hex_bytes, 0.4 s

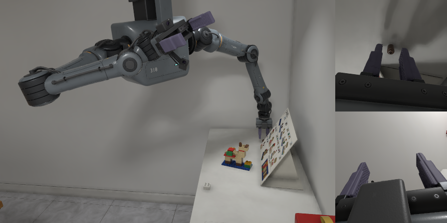R 58 40 656, 56 -23 -80, -71 36 -60, 94. L 540 804 1600, 0 100 0, 97 0 -23, 34. Base. Camera 848, -3 34 94, 100 10 0

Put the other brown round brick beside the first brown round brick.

80080080080080080000080E7FD8EF7E77F3800BAE800800800
